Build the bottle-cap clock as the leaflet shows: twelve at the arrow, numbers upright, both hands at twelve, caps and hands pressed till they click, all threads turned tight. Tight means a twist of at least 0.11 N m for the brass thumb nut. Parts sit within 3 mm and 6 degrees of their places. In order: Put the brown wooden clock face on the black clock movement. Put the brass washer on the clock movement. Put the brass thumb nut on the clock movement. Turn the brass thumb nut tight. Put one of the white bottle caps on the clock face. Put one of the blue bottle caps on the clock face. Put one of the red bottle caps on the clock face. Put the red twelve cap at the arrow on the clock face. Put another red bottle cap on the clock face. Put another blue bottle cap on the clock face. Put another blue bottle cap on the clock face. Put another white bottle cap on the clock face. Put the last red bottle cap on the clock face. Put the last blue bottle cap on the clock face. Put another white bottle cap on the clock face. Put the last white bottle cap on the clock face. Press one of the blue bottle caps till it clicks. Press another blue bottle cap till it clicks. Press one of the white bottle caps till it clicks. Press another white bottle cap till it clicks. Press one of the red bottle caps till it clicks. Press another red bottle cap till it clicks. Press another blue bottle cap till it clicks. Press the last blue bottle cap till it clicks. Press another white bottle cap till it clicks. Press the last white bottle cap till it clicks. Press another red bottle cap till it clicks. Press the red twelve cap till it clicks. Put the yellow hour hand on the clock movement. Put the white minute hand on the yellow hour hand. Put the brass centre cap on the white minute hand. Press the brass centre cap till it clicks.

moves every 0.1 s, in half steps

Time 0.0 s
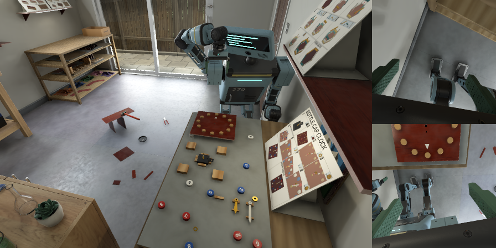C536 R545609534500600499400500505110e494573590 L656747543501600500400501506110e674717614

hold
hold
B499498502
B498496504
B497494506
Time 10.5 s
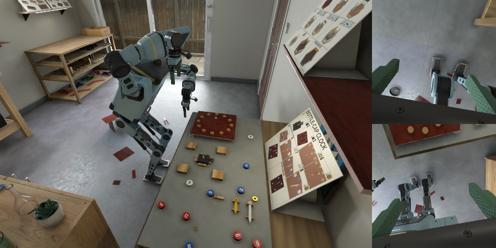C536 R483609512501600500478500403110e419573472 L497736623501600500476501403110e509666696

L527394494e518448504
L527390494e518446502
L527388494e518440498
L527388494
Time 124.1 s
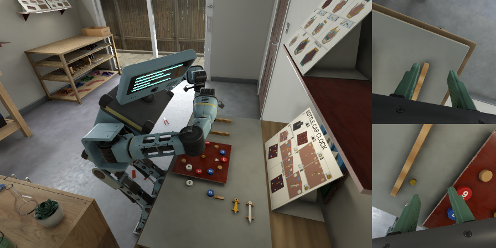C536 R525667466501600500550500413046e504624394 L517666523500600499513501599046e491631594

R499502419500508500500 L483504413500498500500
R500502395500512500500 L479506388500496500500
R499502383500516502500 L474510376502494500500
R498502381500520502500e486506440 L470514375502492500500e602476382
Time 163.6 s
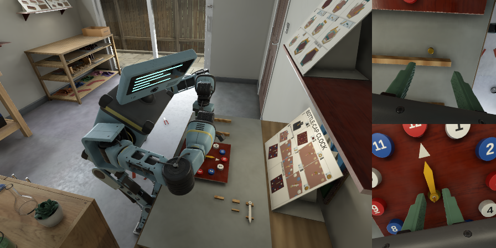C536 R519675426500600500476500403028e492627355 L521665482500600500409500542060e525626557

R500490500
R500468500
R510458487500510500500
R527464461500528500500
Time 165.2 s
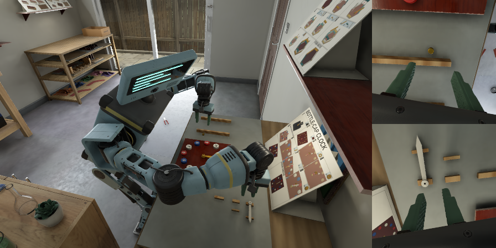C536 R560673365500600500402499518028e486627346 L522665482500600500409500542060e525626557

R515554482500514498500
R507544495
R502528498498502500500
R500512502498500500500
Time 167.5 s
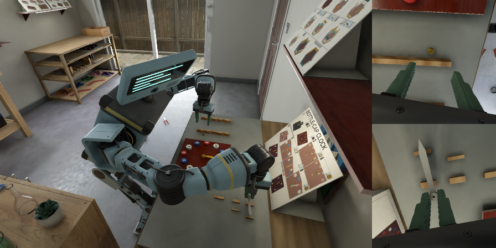C536 R559673368501600500401501515013e486626346 L522665482500600500409500542060e525626557

R443464583502440502500e487480488
R437476593502432502500
R433484596502430502500
R432488598502430502500
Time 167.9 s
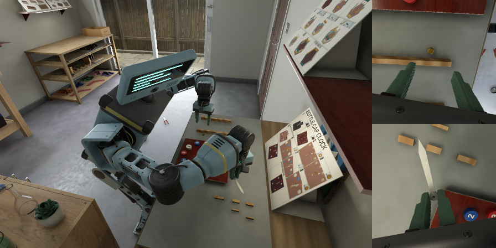C536 R546666387500600500406500467013e483623344 L521665482500600500409500542060e525626557

R432492598502430502500
R432496600502428502500
R432500600502428502500
R432504598502430500500e522498529
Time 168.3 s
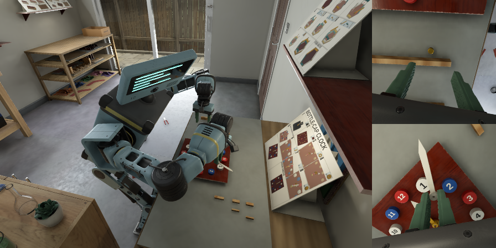C536 R531665408500600500435500424013e486623347 L521665482500600500409500542060e525626557

R435510596502432500500e526496536
R445514579500442502500
R462520556500460502500
R480516530502478500500
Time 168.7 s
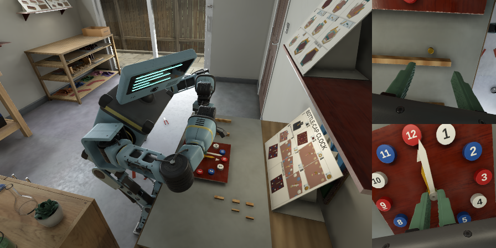C536 R519668425500600499473499404013e491623355 L521665482500600500409500542060e525625557

R492508511502492500500
hold
R500500500
hold
R500502498
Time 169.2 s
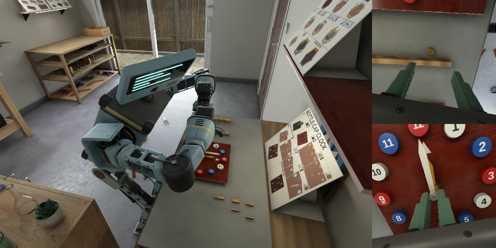C536 R518669427500600500476500403013e491624355 L521665482500600500409500542060e525625557

R500506498500502500500
R500508498500504500500
R500508498
R500508500
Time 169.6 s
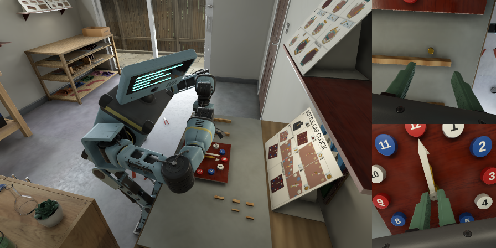C536 R518671426500600500474500403013e491625355 L521665482500600500409500542060e525625557

R500512500
R500512500
hold
hold
hold
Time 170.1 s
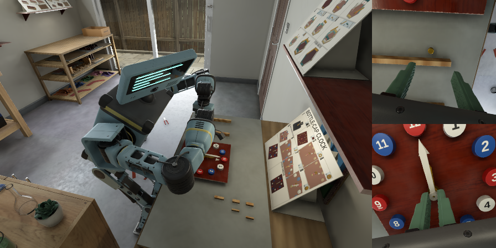C536 R518672426500600500474500403013e491626355 L521665482500600500409500542060e525625557

R500506500
R500510500
R500514500
R500514500
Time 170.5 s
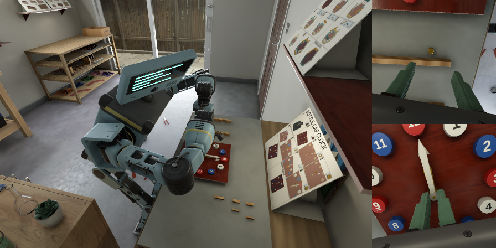C536 R518674426500600500474500403013e491627354 L521665482500600500409500542060e525625557

R500518500
R500520500
R500522498
hold
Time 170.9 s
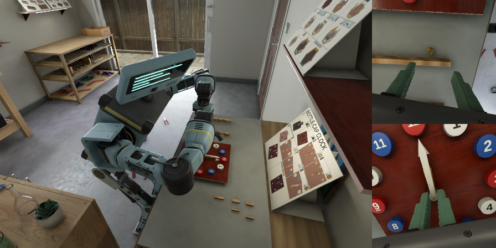C536 R518674426501600501474501403013e491627354 L521665482500600500409500542060e525625557

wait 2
R500512500
R500506500
R500500500
R500494500
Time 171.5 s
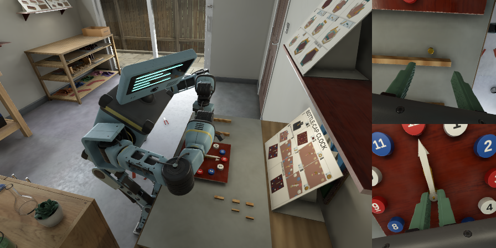C536 R518674426500600500474500403013e492627354 L521665482500600500409500542060e525625557

hold
hold
R500496500 L500500500
hold
R500496500500500500510 L500500500500500500464
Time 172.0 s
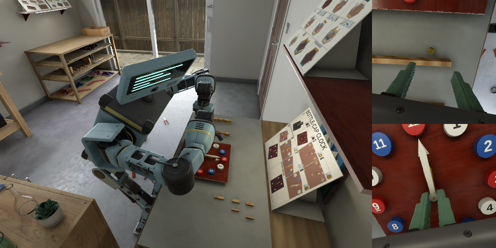C536 R518674426500600500474500403013e492627354 L522665482500600500409500542060e525625557

R500498500500500500508
hold
hold
hold
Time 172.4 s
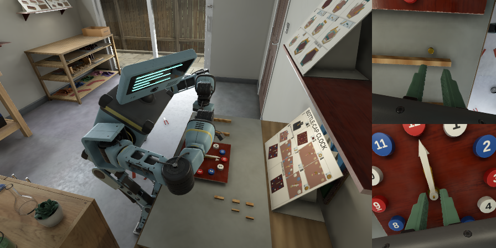C536 R518673426500600500474500403021e491627354 L522665482500600500409500542024e525625557

hold
R500496500 L500504498
R500478498 L501526492500504500500
R497460490 L500552484500508502500
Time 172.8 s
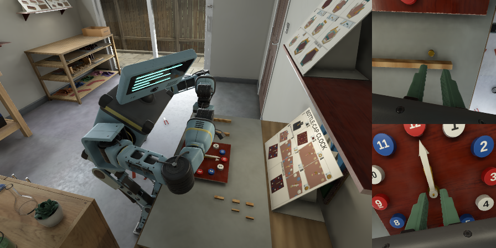C536 R518670426500600500475500403021e491626354 L522669481500600500410500543024e526627557

R485452460 L501570480500510502500
R473456428e452476439 L501574480500512500500
R463468402 L500562486e505526491
R456480389 L499542494
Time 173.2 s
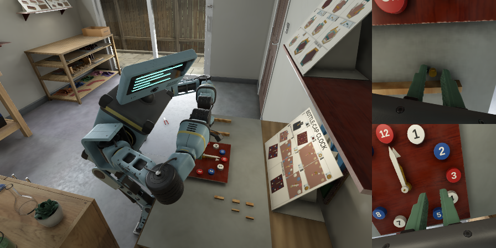C536 R512662409500600500474500403021e482622343 L522683477500600500413500549024e528634553

R455488385 L500520500
R457496385
R459506386500500502500 L500506502
R460512392e397520442
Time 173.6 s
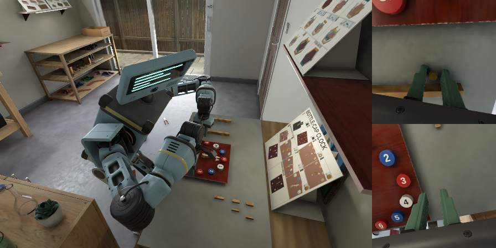C536 R502662384500600501474501403021e461626326 L522684477500600500413501549024e527635554

R468518419e418516461
R480520451e447512477
R493514477
hold
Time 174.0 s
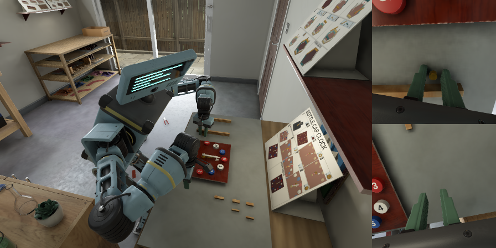C536 R499665374500600500474500403021e448628320 L522684477500600499413501549024e527635554

hold
hold
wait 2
R502500502
hold
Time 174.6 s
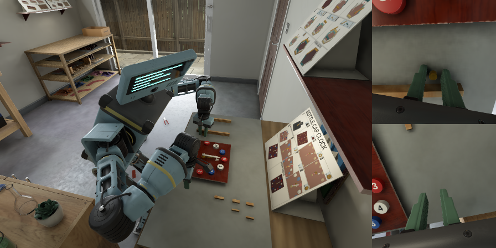C536 R499665375500600500474500403021e448628320 L522684477500600499413501549024e527635554

hold
hold
L498506502502500502483
hold
L498506502
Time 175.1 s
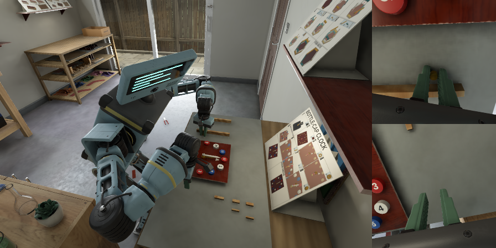C536 R499665375500600500474500403021e448628320 L522684477501600499413501549012e527635554

R500500500
hold
hold
L498492502
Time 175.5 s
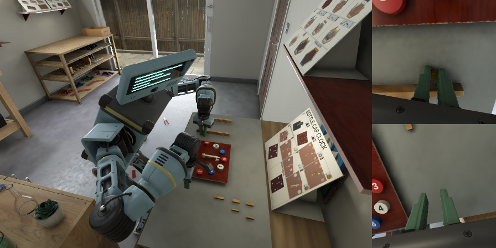C536 R499665375500600500474500403021e448628320 L522684477500600500413500549012e527635554

L500470502
L500446484
L498430455
L496434423
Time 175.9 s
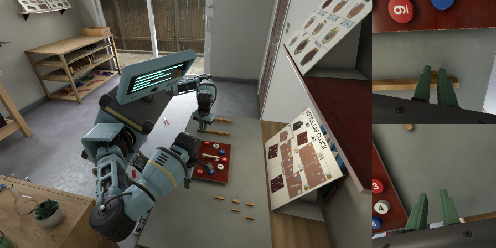C536 R499665375500600500474500403021e448629320 L522674473499600500413499549012e529630549

L496450397e524460394
L494468382500500498500e520466380
L492482376e509478374
L492494376e500488377
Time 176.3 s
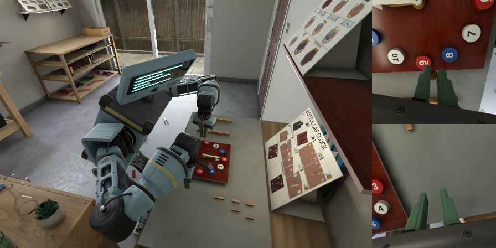C536 R499665375500600500474500403021e448629320 L520666449500600501413499549012e533623523

L494504378e491492384
L494512396
L495522429
L499520462
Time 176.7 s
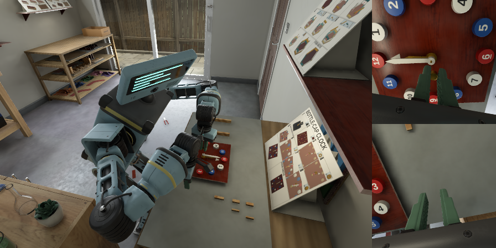C536 R499665375500600500474500403021e448629320 L519668427500600501413499549012e531623502

L502510486
hold
hold
hold
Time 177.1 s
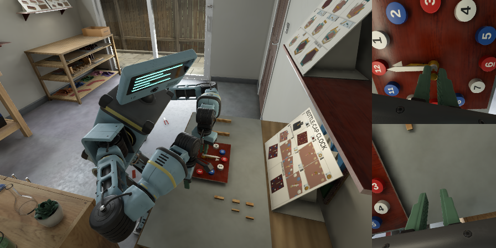C536 R499665375500600500474500403021e448629320 L519669425500600500413500549012e530624500

L500504498
L498508498
L498508498
L500506498
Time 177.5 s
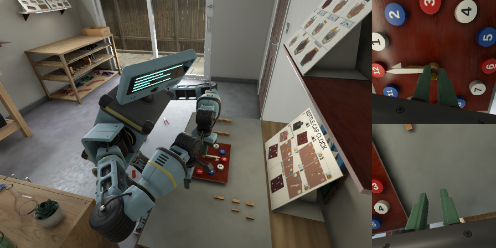C536 R499665375500600500474500403021e448629320 L519671425500600500413500549012e530624500

L500508500
L500510500
L500508500
hold
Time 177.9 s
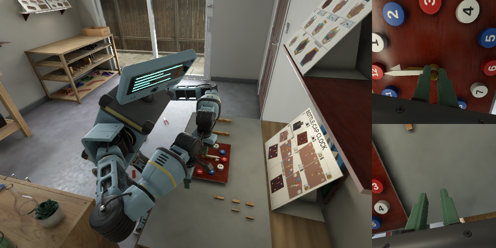C536 R499665375500600500474500403021e448629320 L519672425500600500413500549012e531625500

hold
L500502500500500500512
hold
L500500500
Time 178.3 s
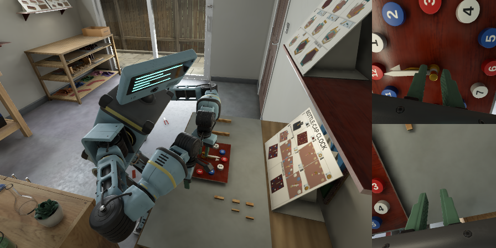C536 R499665375500600500474500403021e448629320 L519672425500600500413500549024e531625500

hold
L500494500
L500486500
L502482502
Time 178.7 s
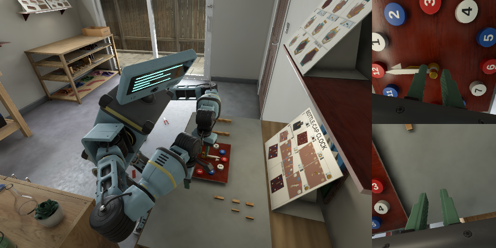C536 R499665375500600500474500403021e448629320 L519670425500600500413500549024e530625500

L503484504
L503490504
hold
hold
hold
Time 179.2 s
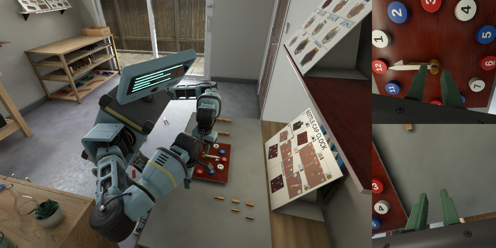C536 R499665375500600500474500403021e448629320 L519669425500600500413500549024e530624501

L500500502500500500476
hold
L500500500
hold
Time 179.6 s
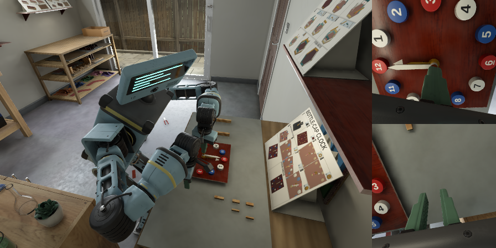C536 R499665375500600500474500403021e448629320 L519668426500600500413500549000e531624501

hold
hold
L500504500
L500510500
L500516500
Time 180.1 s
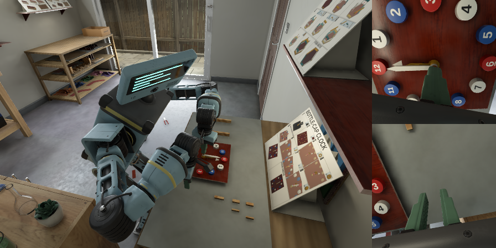C536 R499665375500600500474500403021e448629320 L519670425500600500413500549000e531624501

L500520500
L500528502
L500538502
L500542502
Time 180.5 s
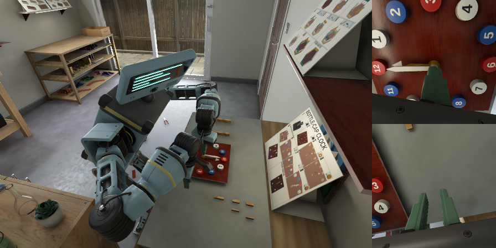C536 R499665375500600500474500403021e448628320 L519670426501600499413501549000e531625501

hold
hold
L500520500502502502540
L502496500502502502540e498490498
Re500498500 L503458504502500502540e496470501
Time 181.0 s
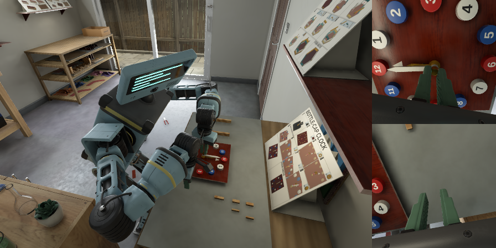C536 R499665375500600500474500403021e448628320 L519670426500600500413500550019e531624501

L507414509500498502540e493452507
L515398524500498500540e492442517
L525402542500496500540e489430535
L538416560500494500540e491434555
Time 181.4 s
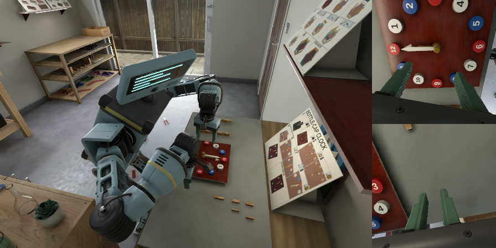C536 R499665375500600500474500403021e448629320 L522650431500600500412500548077e529612506

L549436575500494500534e490442575
L554464582500492500500e495468580
L552488582500492500500e502498575
L538510562502494500500e505512555
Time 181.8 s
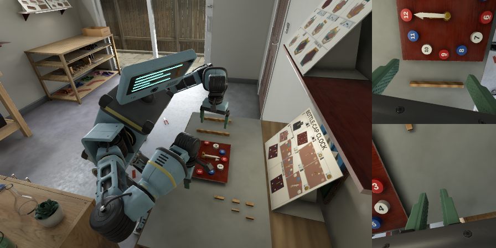C536 R499665375500600500474500403021e448629320 L533641448500600499410500543110e528605522

L522518535
L508514513
L503506504500500500500
hold
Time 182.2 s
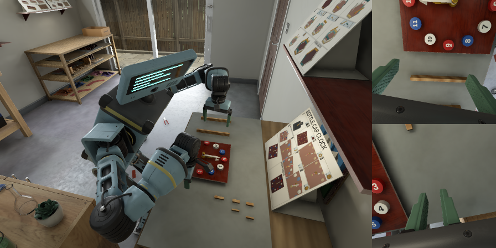C536 R499665375500600500474500403021e448629320 L536644452500600500409500542110e529607527

hold
hold
hold
hold
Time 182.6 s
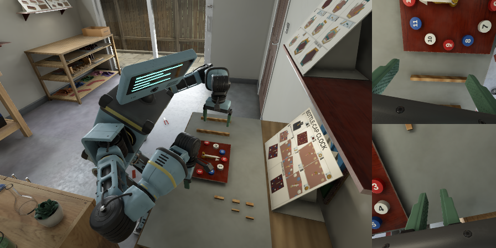C536 R499665375500600500474500403021e448629320 L536644453500600500409500542110e529607527

hold
hold
hold
hold
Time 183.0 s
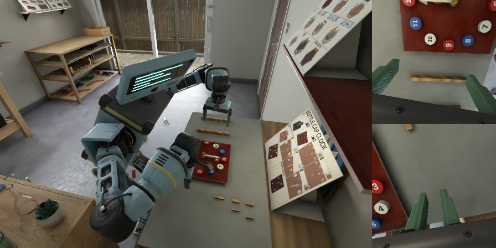C536 R499665375500600500474500403021e448629320 L536644453500600500409500542110e529607527

done
